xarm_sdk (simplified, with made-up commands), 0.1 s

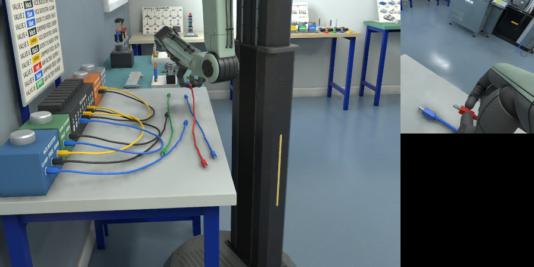R 2 -341 912, -1 -27 -96, -97 24 -6, 0, tips 22 41 129, 24 68 131, 8 53 80, -13 50 71. Base. Camera 734 1251 1357, -41 -84 -35, -90 44 -1
arm.set_servo_cartesian([1.6, -340.7, 911.8, -176.2, -15.3, -105.1])
arm.set_gripper_position(2)
arm.move_thumb(21.9, 41.0, 128.7)
arm.move_index(24.4, 68.0, 130.9)
arm.move_middle(8.4, 52.8, 80.1)
arm.move_ring(-13.4, 50.1, 70.9)
base.move(0.0, 0.0, 0.0)

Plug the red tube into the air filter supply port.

arm.set_servo_cartesian([22.5, -363.5, 930.7, -175.8, -14.7, -96.2])
arm.set_gripper_position(0)
arm.move_thumb(23.2, 50.7, 124.7)
arm.move_index(26.5, 58.0, 125.9)
arm.move_middle(8.4, 53.8, 77.2)
arm.move_ring(-13.4, 51.1, 67.9)
base.move(0.2, 0.0, 0.0)
